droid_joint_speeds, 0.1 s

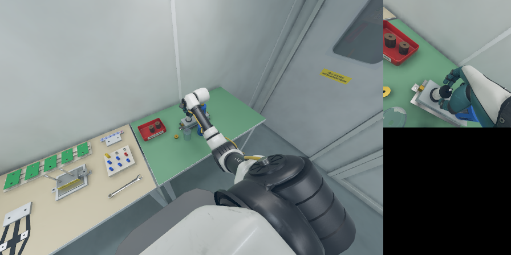R joints 26 20 84 20 -74 -2, 570 -370 116, 0 -1 -100, 100 -1 0, 38, tips 15 21 124, 24 73 125, 6 74 125, -10 39 64, -21 39 58. Torso joints 453. Base. Head -34 50. Camera 55 -48 701, 53 -36 -77, -56 -83 0

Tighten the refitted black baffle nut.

[0.47, 0.28, -0.71, 1.40, -0.40, -2.15, 0.60, 0.000, 0.000, 0.000, 0.000, 0.000, 0.000, 0.000, 0.000, 0.000, 0.000, -0.001, 0.013, -0.001, -0.004, 0.011, 0.000, 0.000, 0.000, 0.00, 0.00, 0.00]
